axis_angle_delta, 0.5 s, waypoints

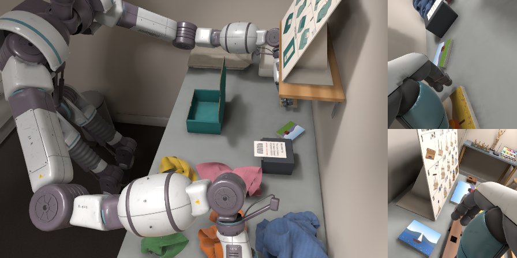R 807 -647 955, 23 -8 -97, 1 -100 8, 94, tips 21 0 153, 30 115 155, 6 115 154. L 905 261 841, 34 2 -94, -11 99 -1, 119, tips 21 12 152, 30 -129 154, 6 -129 154. Base. Camera 774 -872 1728, -19 68 -71, 98 21 -7

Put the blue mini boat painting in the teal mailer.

right position: 5.9 -5.4 -8.0; rotation: 0.35 -0.36 -0.86 7.4; gripper: 9.4; thumb: 0.0 -0.1 0.0; index: 0.0 0.0 0.0; middle: 0.0 0.0 0.0
left position: 1.4 -0.7 -0.4; rotation: 0.32 -0.44 -0.84 2.8; thumb: 0.0 0.0 0.0; index: 0.0 0.1 0.0; middle: 0.0 0.0 0.0
base: 0.0 0.0 0.0
